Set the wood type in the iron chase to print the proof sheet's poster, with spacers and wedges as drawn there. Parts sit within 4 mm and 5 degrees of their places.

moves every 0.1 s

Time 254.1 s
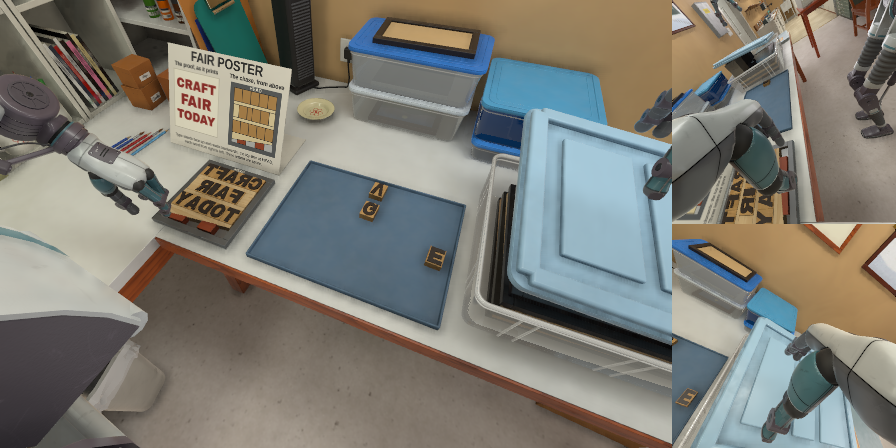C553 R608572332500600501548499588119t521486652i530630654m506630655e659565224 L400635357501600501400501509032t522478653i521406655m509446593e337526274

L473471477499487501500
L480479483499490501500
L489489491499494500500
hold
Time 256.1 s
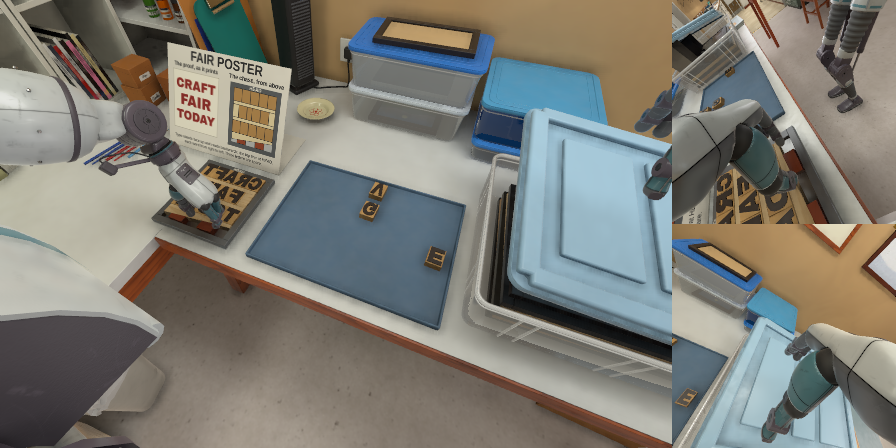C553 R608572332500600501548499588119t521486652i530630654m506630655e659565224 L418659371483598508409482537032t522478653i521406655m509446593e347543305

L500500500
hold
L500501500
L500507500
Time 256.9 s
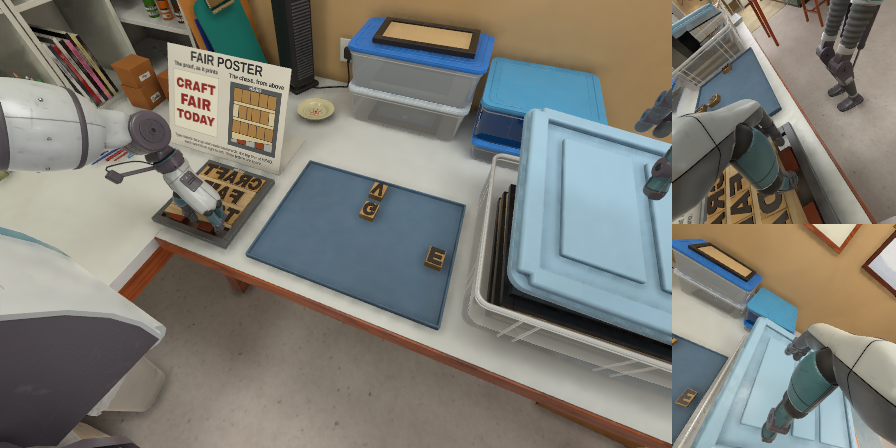C553 R608572332500600501548499588119t521486652i530630654m506630655e659565224 L417665371483598508409482537032t522478653i521406655m509446593e348545307

L497502502500501500500
L496500502
L497500501
L498500500
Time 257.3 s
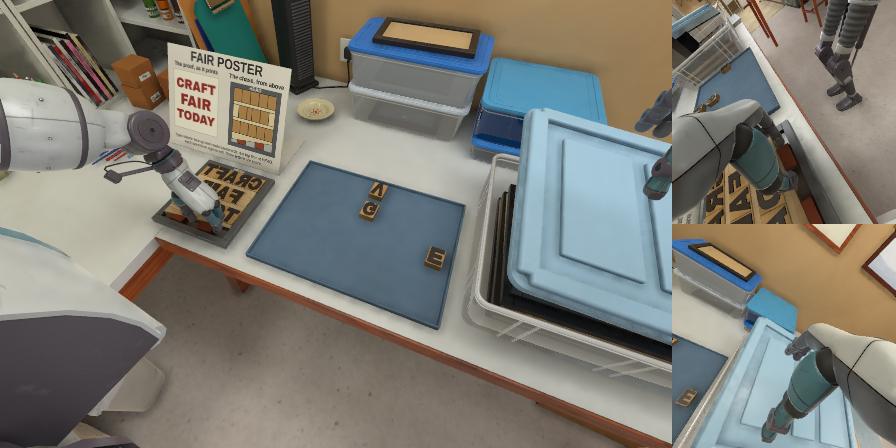C553 R608572332500600501548499588119t521486652i530630654m506630655e659565224 L416665372484598508409482537032t522478653i521406655m509446593e348545307

hold
hold
L498500501
L497499502500500501500
hold
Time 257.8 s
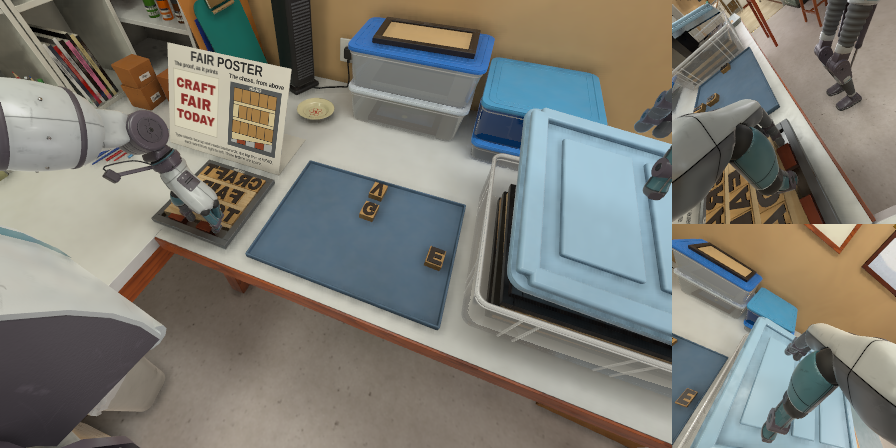C553 R608572332500600501548499588119t521486652i530630654m506630655e659565224 L415665372483598508409481537032t522478653i521406655m509446593e348545307

L499500500
hold
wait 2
L502498500
L504495499
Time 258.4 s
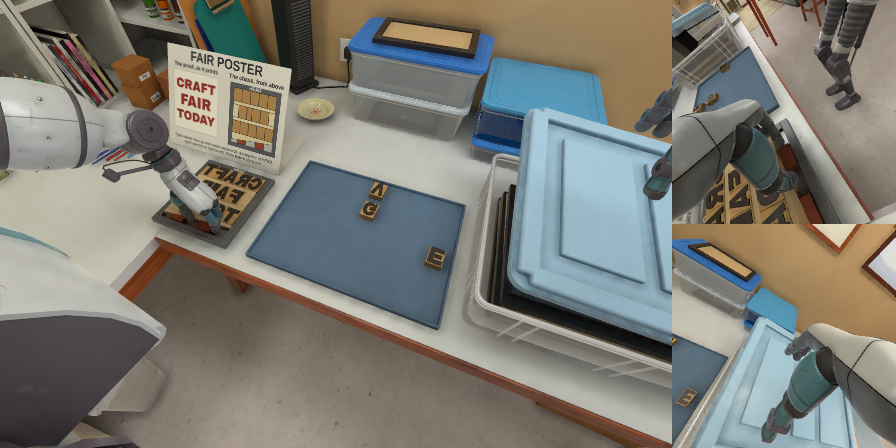C553 R608572332500600501548499588119t521486652i530630654m506630655e659565224 L415665372483598508409481537032t522478653i521406655m509446593e348545307

L503486499500499499500
L501476499
L498468498499499499500
L494464496499498499500
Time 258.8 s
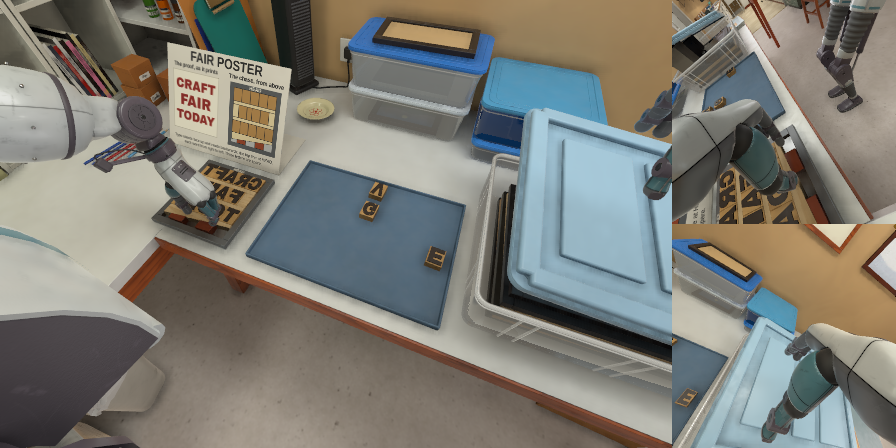C553 R608572332500600501548499588119t521486652i530630654m506630655e659565224 L416657371484598508409482537032t522478653i521406655m509446593e346541303

L485462488498493497500e486480471
L475461481498488496500
L469462475498485494500
L466463472498484493500
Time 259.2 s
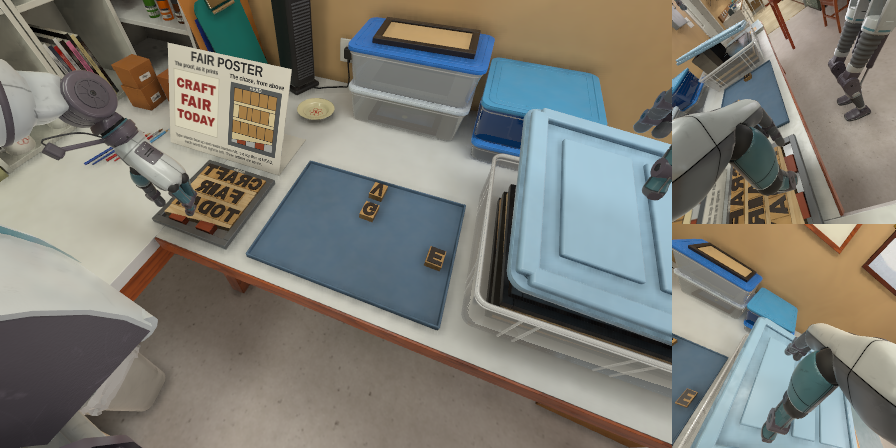C553 R608572332500600501548499588119t521486652i530630654m506630655e659565224 L407639364488599504403488522032t522478653i521406655m509446593e340530287

L465463472498484493500
L466465473498484493500
L471472477498486494500
L478479483499490495500
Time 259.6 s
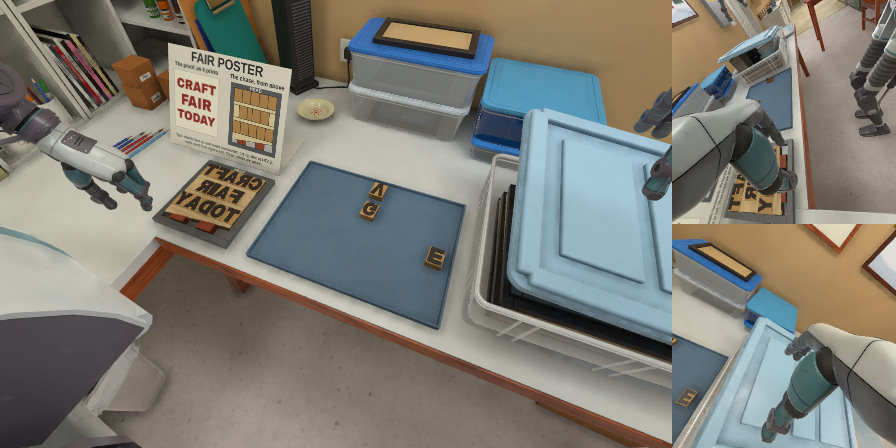C553 R608572332500600501548499588119t521486652i530630654m506630655e659565224 L395626353497600501400497502032t522478653i521406655m509446593e336518264

L488489491499495497500
L496497498499498499500
L500501501
hold
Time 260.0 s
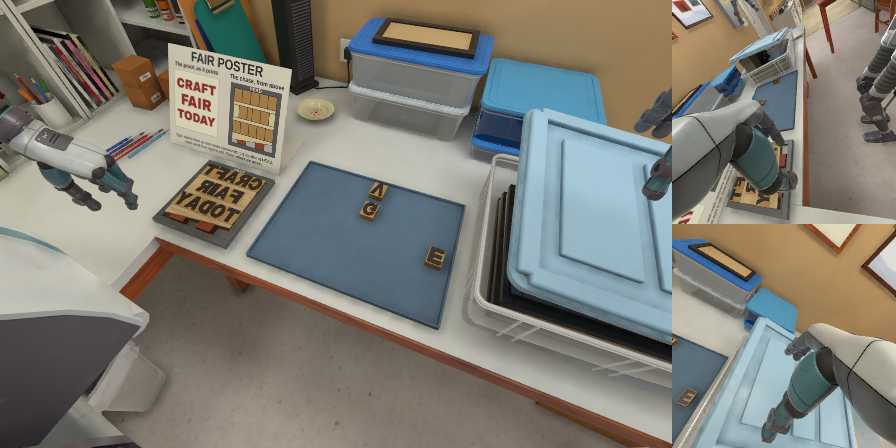C553 R608572332500600501548499588119t521486652i530630654m506630655e659565224 L391622350500600500400500495032t522478653i521406655m509446593e336517259

hold
hold
hold
hold
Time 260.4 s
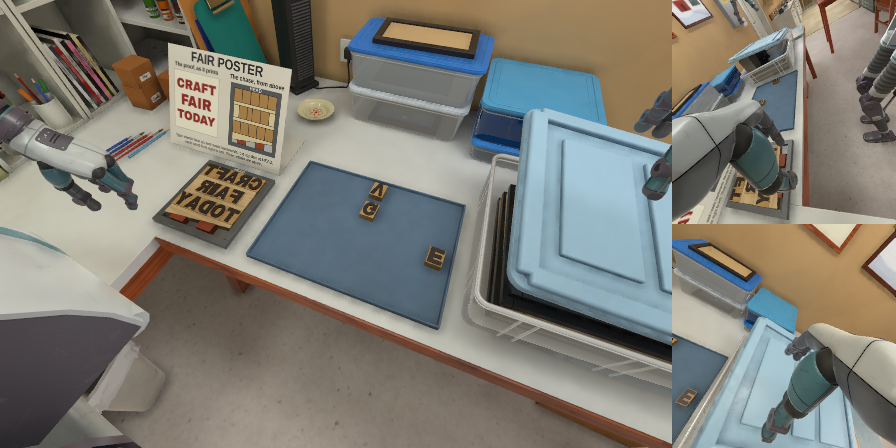C553 R608572332500600501548499588119t521486652i530630654m506630655e659565224 L391622350500600500400500495032t522478653i521406655m509446593e336517259

hold
hold
hold
hold
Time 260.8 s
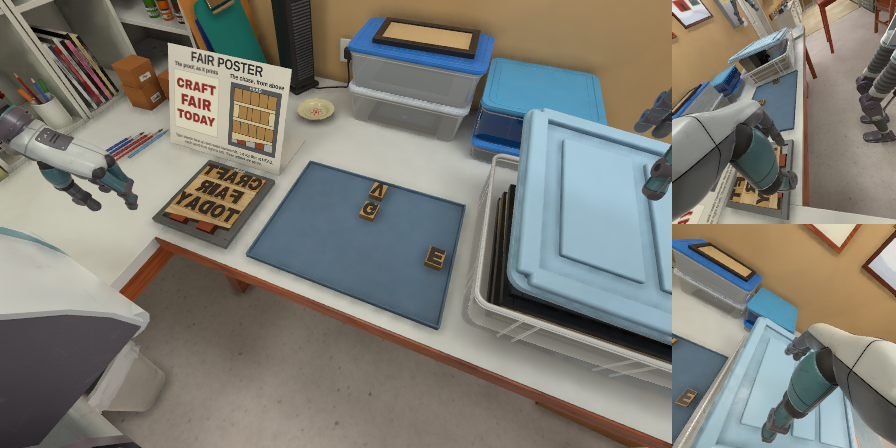C553 R608572332500600501548499588119t521486652i530630654m506630655e659565224 L391622350500600499400500495032t522478653i521406655m509446593e336517259

hold
hold
hold
hold
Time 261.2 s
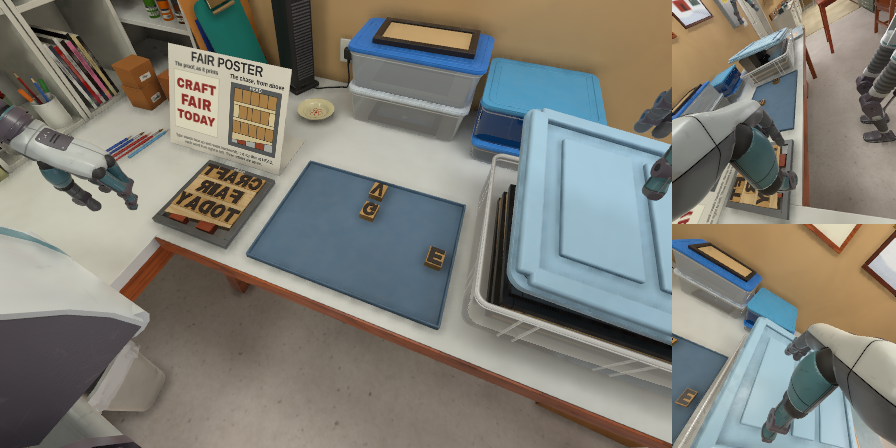C553 R608572332500600501548499588119t521486652i530630654m506630655e659565224 L391622350500600499400500495032t522478653i521406655m509446593e336517259

done
